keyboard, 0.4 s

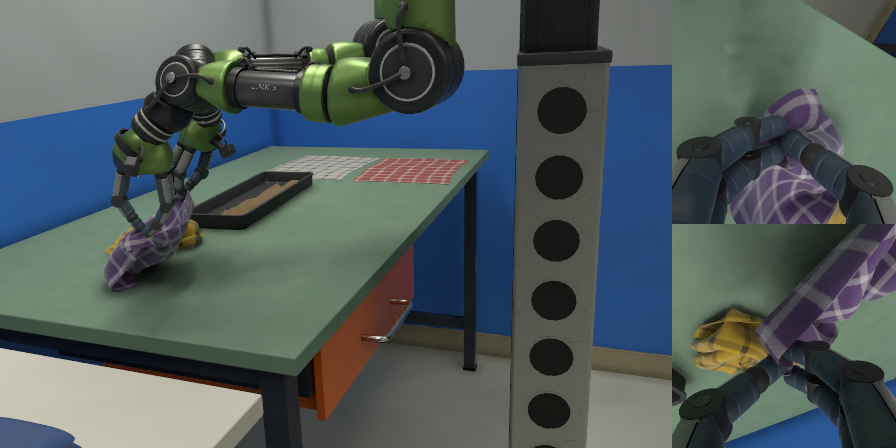R -307 272 1204, -44 90 0, -47 -23 -85, 0, tips 0 -6 147, 12 6 148, -12 6 148. L -316 276 985, -13 99 5, -99 -13 3, 0, tips 0 7 146, 12 -7 146, -12 -6 147. Base. Camera 1204, -1 28 96, 100 5 0

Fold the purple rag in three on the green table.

R> d4 r10 w5 k1 e2 j2 L> a2 r10 w2 i1 j1
